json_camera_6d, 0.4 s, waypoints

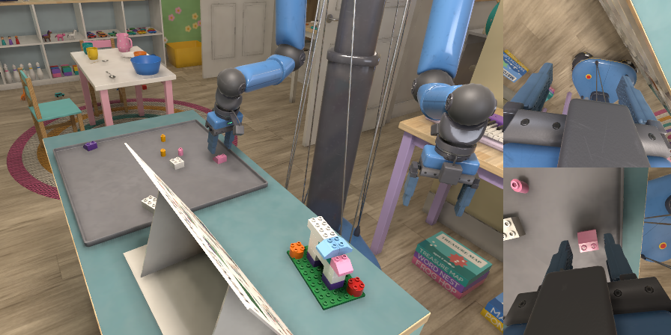R -97 -66 1110, -20 70 68, 79 -29 53, 47. L 384 76 775, -4 85 53, -96 -19 23, 94. Base. Camera 1394, 4 -85 -53
{"right": {"position": [-0.097, -0.066, 1.110], "rotation": [-0.574, -0.648, 0.501, 0.795, -0.295, 0.530], "gripper": 0.047}, "left": {"position": [0.384, 0.076, 0.775], "rotation": [-0.291, 0.498, -0.817, -0.956, -0.188, 0.225], "gripper": 0.094}, "base": [0.000, 0.000, 0.000]}

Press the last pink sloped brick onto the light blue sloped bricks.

{"right": {"position": [-0.098, -0.039, 1.126], "rotation": [-0.575, -0.647, 0.501, 0.794, -0.294, 0.531], "gripper": 0.047}, "left": {"position": [0.384, 0.076, 0.775], "rotation": [-0.291, 0.498, -0.817, -0.956, -0.188, 0.225], "gripper": 0.094}, "base": [0.000, 0.000, 0.000]}
